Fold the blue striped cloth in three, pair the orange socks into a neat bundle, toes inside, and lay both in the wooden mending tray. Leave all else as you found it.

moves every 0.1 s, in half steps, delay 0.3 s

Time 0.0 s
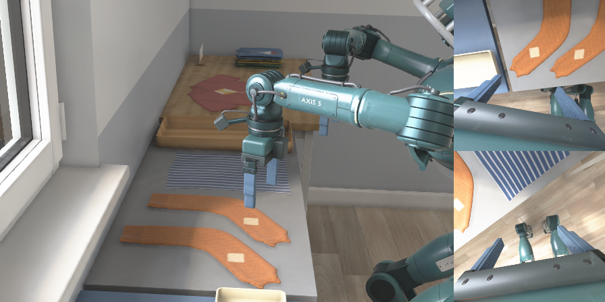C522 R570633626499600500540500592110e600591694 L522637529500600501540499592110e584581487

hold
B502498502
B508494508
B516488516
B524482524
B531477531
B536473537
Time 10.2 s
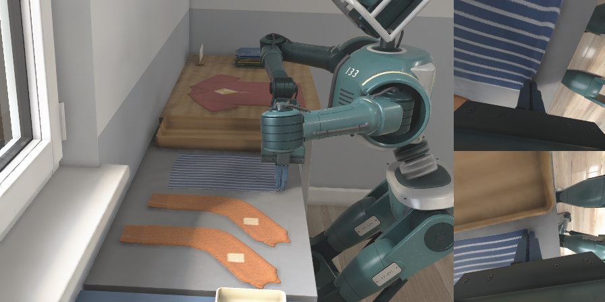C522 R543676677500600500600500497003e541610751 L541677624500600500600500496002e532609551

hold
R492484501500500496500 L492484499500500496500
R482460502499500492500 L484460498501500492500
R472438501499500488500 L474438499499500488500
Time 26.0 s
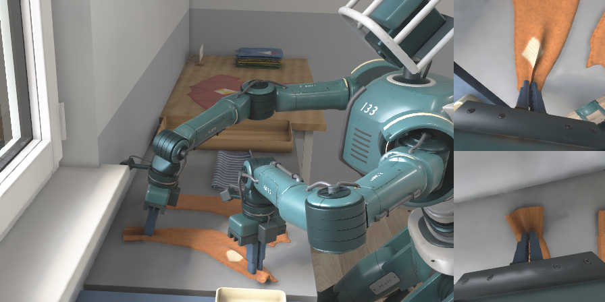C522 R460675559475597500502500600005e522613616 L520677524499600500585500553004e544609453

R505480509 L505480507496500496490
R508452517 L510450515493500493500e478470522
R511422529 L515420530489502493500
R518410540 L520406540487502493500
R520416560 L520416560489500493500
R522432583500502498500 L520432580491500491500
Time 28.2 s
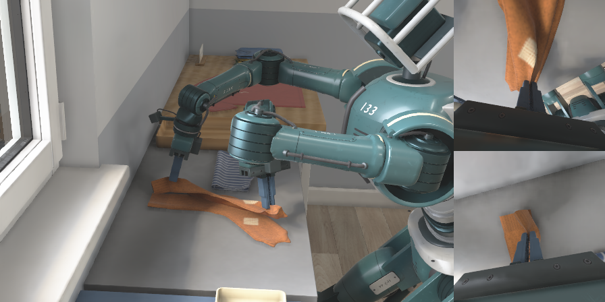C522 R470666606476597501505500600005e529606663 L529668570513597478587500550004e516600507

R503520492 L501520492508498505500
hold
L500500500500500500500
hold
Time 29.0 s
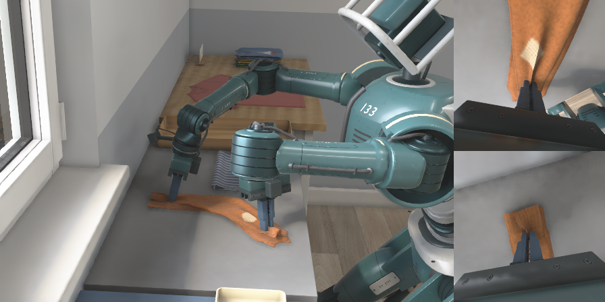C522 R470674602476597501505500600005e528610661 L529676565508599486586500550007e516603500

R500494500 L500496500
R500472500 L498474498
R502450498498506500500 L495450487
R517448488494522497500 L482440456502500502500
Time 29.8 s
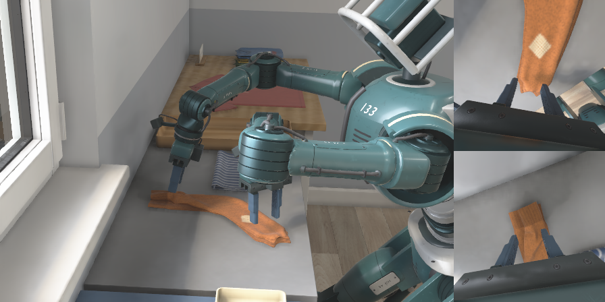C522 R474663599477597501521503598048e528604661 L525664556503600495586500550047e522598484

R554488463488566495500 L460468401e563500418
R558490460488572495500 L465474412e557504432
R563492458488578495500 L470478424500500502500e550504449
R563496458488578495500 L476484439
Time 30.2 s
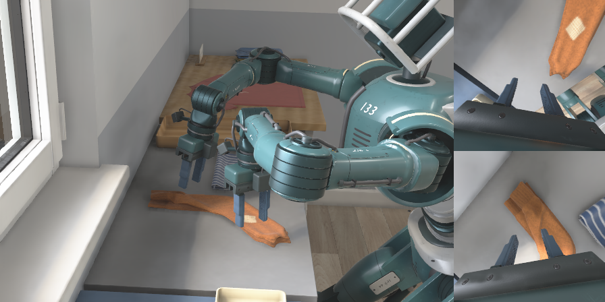C522 R485659592481598502561510578048e528602659 L516656535502600498587500550047e535596463

R563496458488578495500 L479486448500500500500
R565498458490578495500 L480490456
R565500458492578495500 L484492462
R563502458492578495500 L487494469500500502500
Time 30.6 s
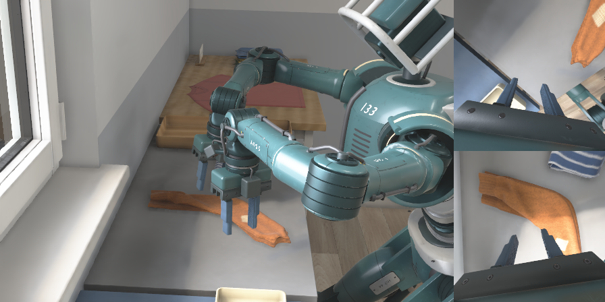C522 R499658583486599503595512530048e526601654 L510652520501600499587500550047e545597454

R563502458492580495500 L489496473
R563502458494580495500 L489498473
R563502458496578496500e492490459 L489498473502498500500
R558502460496574496500 L491496475
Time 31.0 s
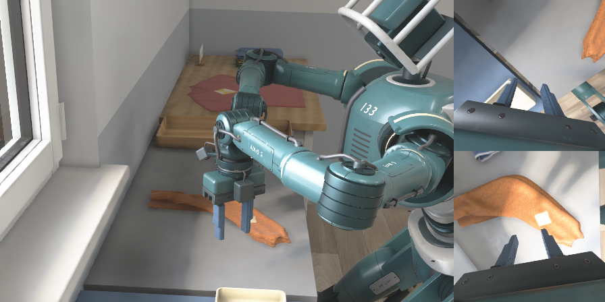C522 R513658574491600503595509470048e524601647 L507651513500600499587500550047e549598451

R556500464496568496500 L490496477
R543500472498554498500 L492498481
R530500479500538498500 L495498487
R515500490500520498500 L499498494
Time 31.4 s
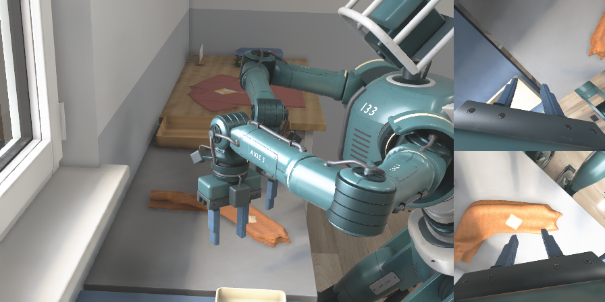C522 R526659565497600504565505424048e522599638 L505650507500600500586500550047e552599448

L498500498
R500500500
hold
R500506500
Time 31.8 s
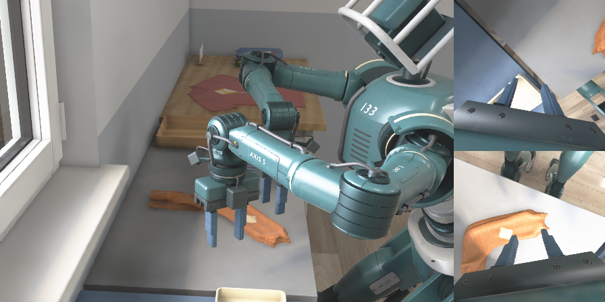C522 R530659563498600504550504414048e522599635 L504650506500600500586500550047e553600448

R498530500
R496554500
R496560500
R498554500
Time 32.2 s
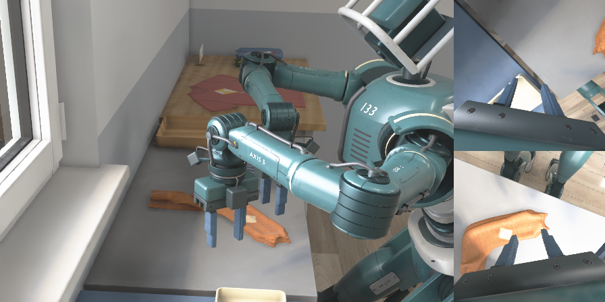C522 R530661563498600504550504414048e522601635 L504650506500600500586500550047e553600448

R498544500500502502500
R500536500
R500520500
hold
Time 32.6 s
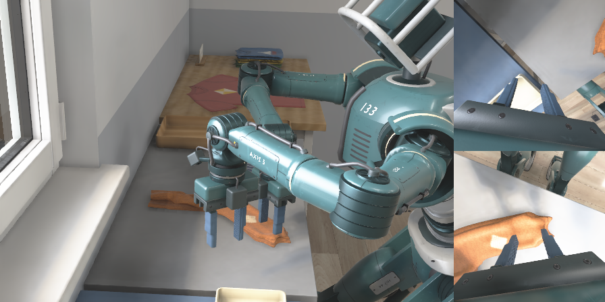C522 R529673562498600504550505413048e521607634 L504650506500600500586500550047e553600448

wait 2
R497506506502500500490 L500500500
R493508511506500503490
R490510517510500505490
R492508517513500507490
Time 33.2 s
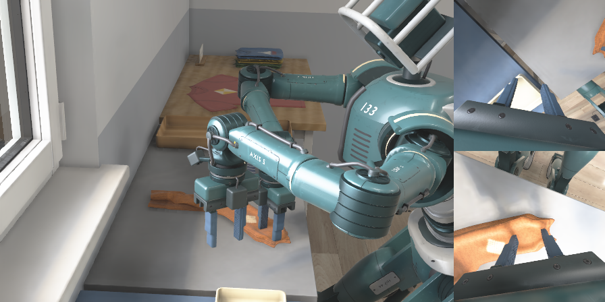C522 R529675562498600504550504413048e521608634 L504650506500600500586500550047e553600448

R492510517515500508490
R492510515515500506490
R495510514512500503490
R497510510506500503491
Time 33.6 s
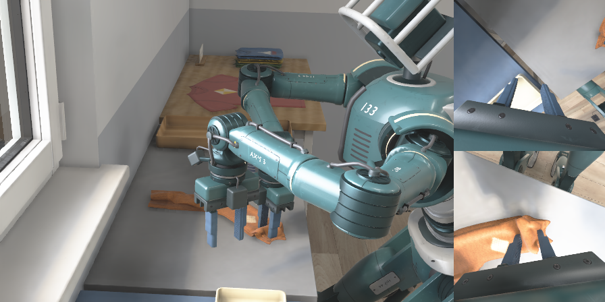C522 R528675565494599509550511414027e521606632 L504650506500600500586500550047e553600448

R497510508504500500491
R499510506502500500495
hold
R500508504
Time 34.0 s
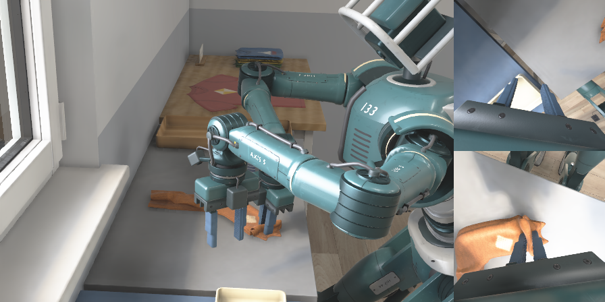C522 R527675566491599514549517415008e521605631 L504650506500600500586500550047e553600448

hold
R500506504502500498500
R493486509495494491500
R484460514488486485500
R472438521484478482500
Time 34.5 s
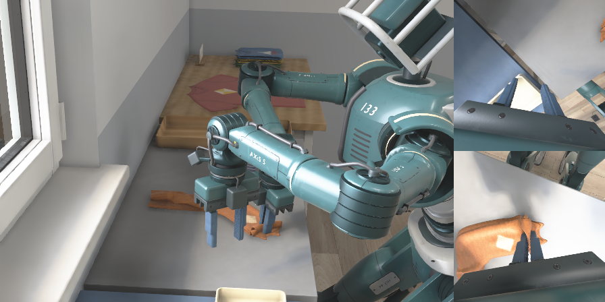C522 R527675566491599514549517415006e521605631 L504650506500600500586500550047e553600448

R463432528484470482500
R452440537486464482500
R441452546490460483500
R436466552493458485500
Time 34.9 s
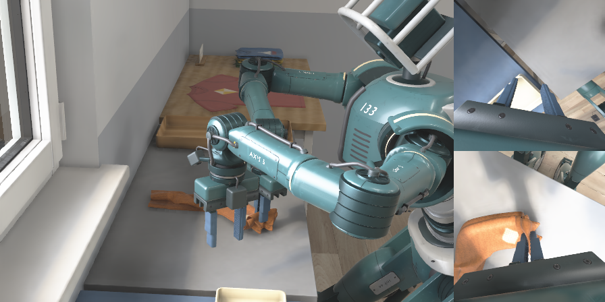C522 R523665570501600504561503421006e523603644 L504650506500600500586500550047e553600448

R434478551493458487500
R432492553493456489500
R432508555493458489500
R432524553493460489500
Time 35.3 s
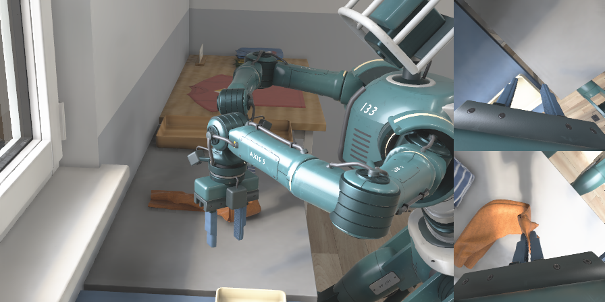C522 R510656580513599499581489443006e525603653 L504650506500600500586500550047e553600448

R434536551491462491500
R441546548491464491500
R447550545493468493500
R460550532494476495500
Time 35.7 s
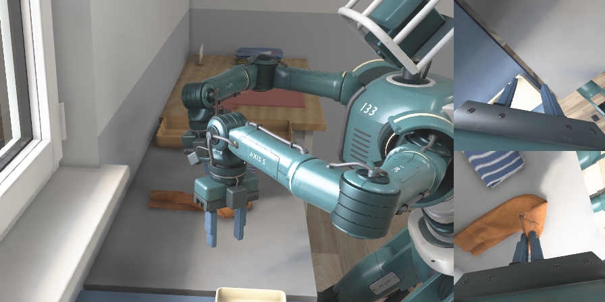C522 R494658592522598499593478471006e525608654 L504650506500600500586500551047e553600448

R476542520496484498500
R489524509
R496508502
hold
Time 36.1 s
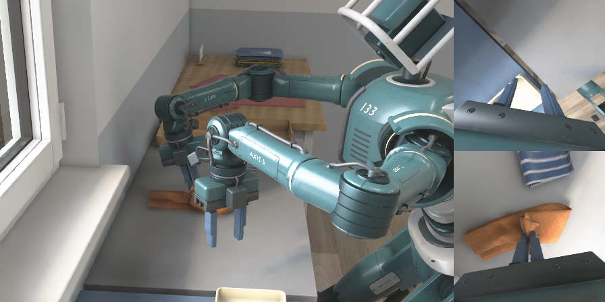C522 R484669600528596498596472493006e525614651 L504650506500600500586500551047e553600448

hold
hold
R500500500500498500500
R500500500500498500540
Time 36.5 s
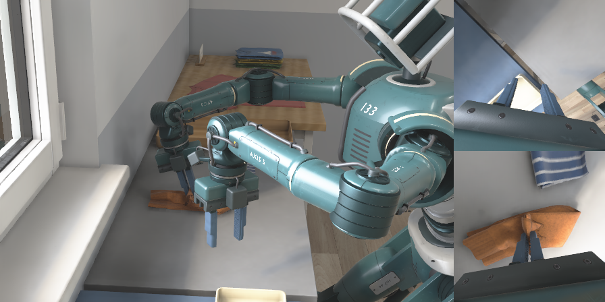C522 R483671601528596499596472494006e524614651 L504650506500600500586500550047e553600448

R502498498499500506540
R504494498501500510540
R504492500501500512540
R504492500501500512500
R504490500501500510500
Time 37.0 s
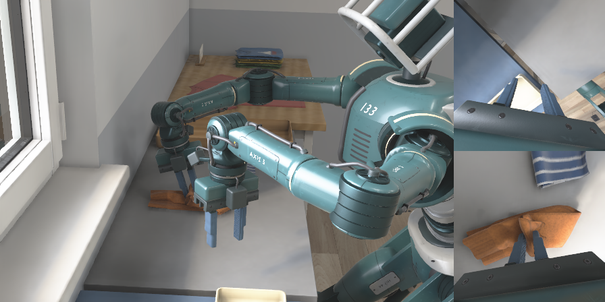C522 R484670601525597499597475495025e525614653 L504650506500600500586500550047e553600448

R504486500501500508500
R506472499499500510500
R512456499501500514500
R532458499500500518500
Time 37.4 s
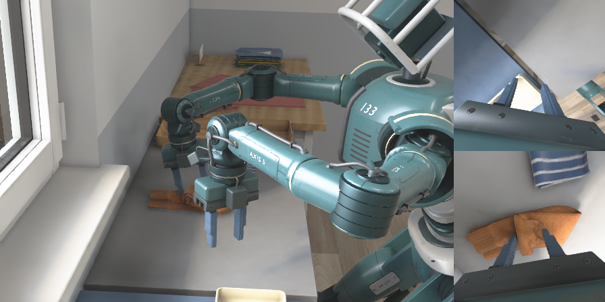C522 R484668601517599500598483495060e526612657 L504650506500600500586500550047e553600448

R553472495500500518500
R573484496502500518500
R583492495502500518500e524484541
R575496496500500516500e521484532
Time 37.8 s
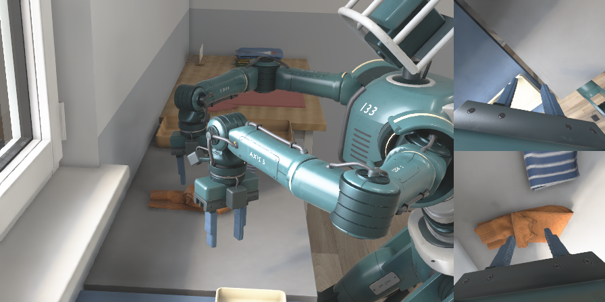C522 R490660601505600500600495495060e530607664 L504650506500600500586500550047e553600448

R559498498501500510500
R532500499500500504500
hold
hold
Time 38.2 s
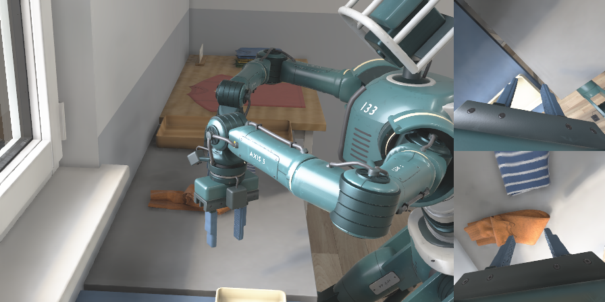C522 R506659600491600501599509495060e534604671 L504650506500600500586500550047e553600448

hold
R503528492500502500500
R506556485500504500500
R506562485502504500500
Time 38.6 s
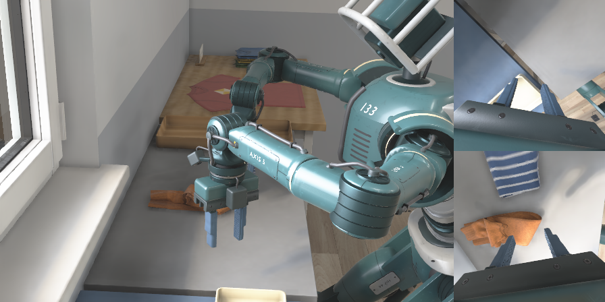C522 R509659600490599500599510495060e535604672 L504650506500600500586500551047e553599448

R503554488500504500500
R503546494
R502536498500502500500
R500520500
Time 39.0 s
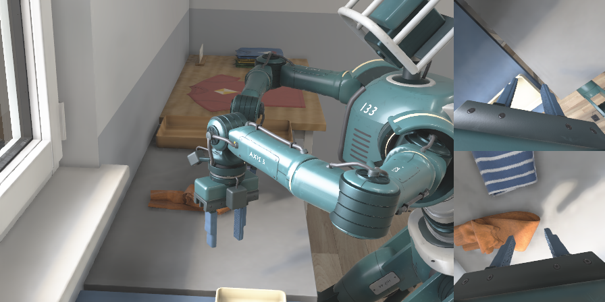C522 R510669597490599501599510492060e532611669 L504650506500600500586500551047e553599448

hold
R500506500
hold
R500506500500500500460
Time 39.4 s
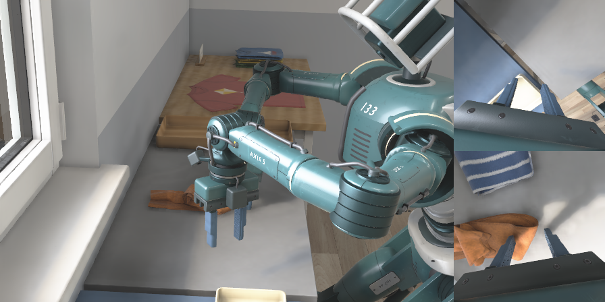C522 R510675596489599501599511491060e532613668 L504650506500600500586500550047e553599448

R494504501500500502460
R488504501499500506460
R488506503501498508460
R488506503501498510490
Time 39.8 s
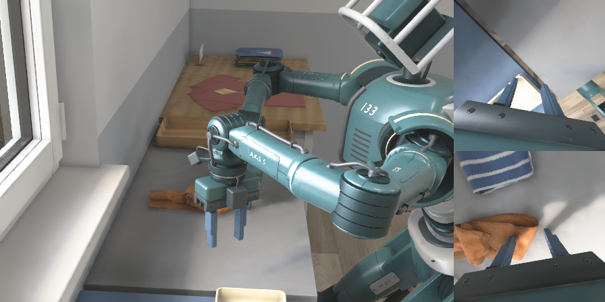C522 R509675596488599501599512490049e532613668 L504650506500600500586500550047e553600448

R488504503501500512490
R488504503501500510490
R488504503501500508490
R492504501502500504490
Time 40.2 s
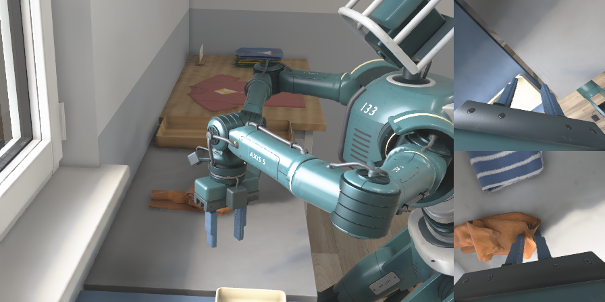C522 R506675596479598501597521491029e532613669 L504650506500600500586500550047e553599448

R496504502502500502491
R498504502500500500490
R500506502500500498494
R500506500500500498495
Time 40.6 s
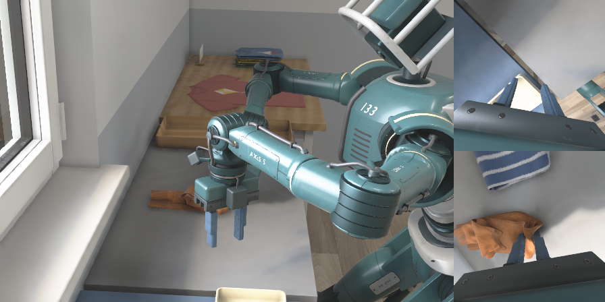C522 R504675597474597502596526491012e532612669 L504650506500600500586500550047e553599448

R500504500500500500495
hold
R502506500
R502506500500500498500
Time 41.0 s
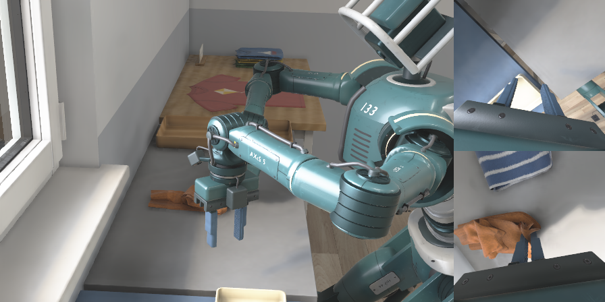C522 R504675597474596502596526491008e532612669 L504650506500600500586500550047e553599448

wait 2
R512482499
R526456499
R532436497500500498500
R535426496501500494500e502456500
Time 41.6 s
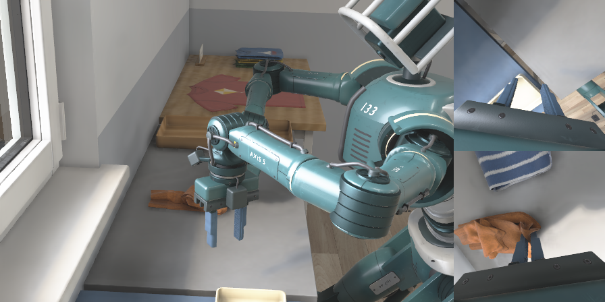C522 R505673597474597502596526491007e532612669 L504650506500600500586500550047e553600448

R528424497499500486500e504454502
R516428500498500478500
R481452504497500468500
R447478509496500459500
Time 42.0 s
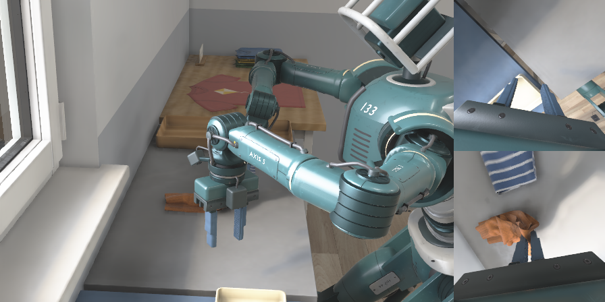C522 R512658596479598502597521491007e533603669 L504650506500600500586500551047e553599448

R430496511496500457500
R428508513496500459500
R430522511496500461500
R436536511498502464500
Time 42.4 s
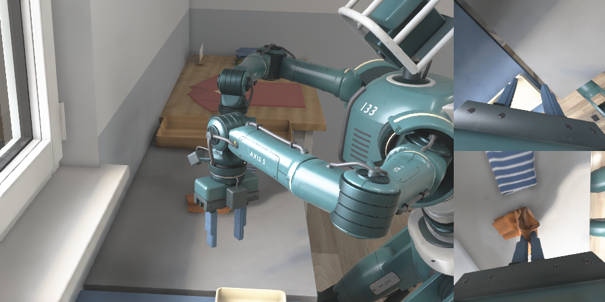C522 R503651598507600500599493491007e531603666 L504650506500600500586500550047e553599448

R447552509497502468500
R459562508499500472500
R471558507500500478500
R479546504499500486500
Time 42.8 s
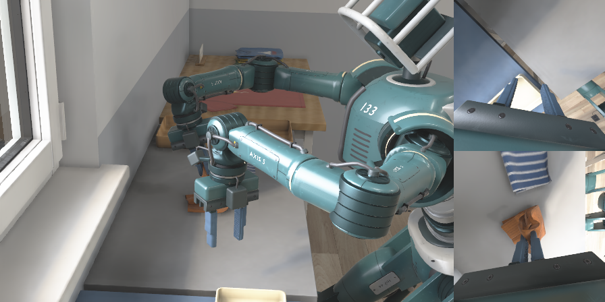C522 R489658600535593496593464491007e525609653 L504650506500600500586500551047e553599448

R490526503501500494500
hold
R500500500500500500500
R500500500
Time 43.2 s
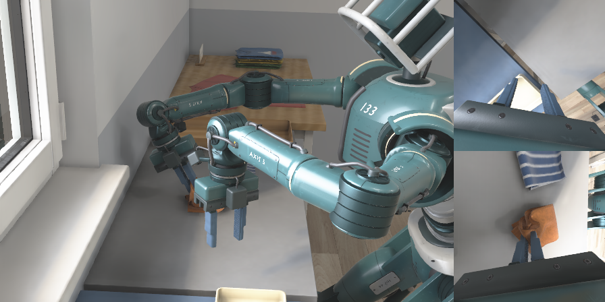C522 R484667600547588496588453492007e522615642 L504650506500600500586500550047e553599448

hold
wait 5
R490500501504500523535
R480500502505500547500
R469498505504500555500
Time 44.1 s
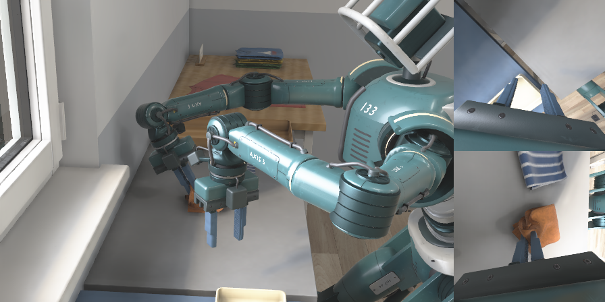C522 R484667601547588496588453492007e522615642 L504650506500600500586500550047e553599448

R461492504505500553500
R472474501502500538500
R490452499501500524500
R522442498502500516500
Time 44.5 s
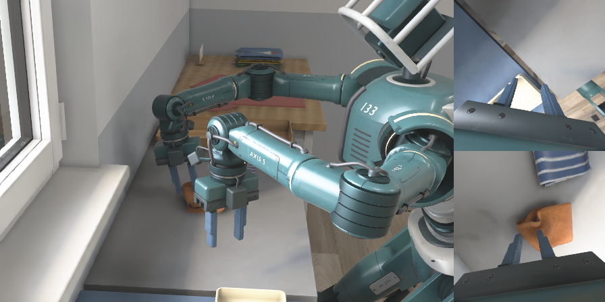C522 R478667601511599500599489491040e525610654 L504650506500600500586500550047e553599448

R557448496502500516500
R579476492502500520500
R589502491502500522500
R579512492502500520500
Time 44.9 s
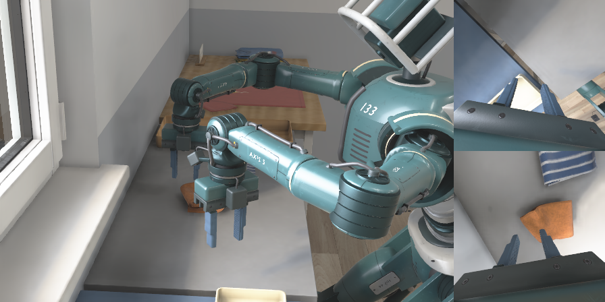C522 R483656601494600501599506491042e529604662 L504650506500600500586500551047e553599448

R559510494500500516500
R532508497e507492509
R510504499e502494502
hold
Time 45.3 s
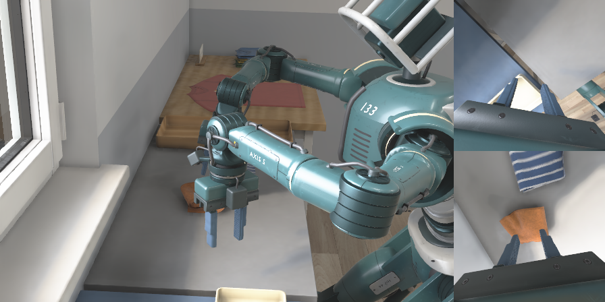C522 R499657599478598502597522491042e534603670 L504650506500600500586500550047e553599448

hold
R504530500502500500529
R508558503
R508562503
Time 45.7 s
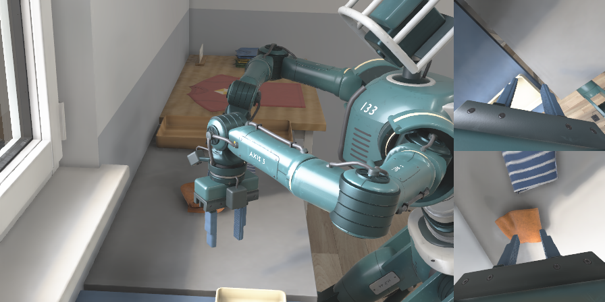C522 R501657599478598502597522491042e534602670 L504650506500600500586500550047e553599448

R506554503
R504544500
R504536500
R502520500
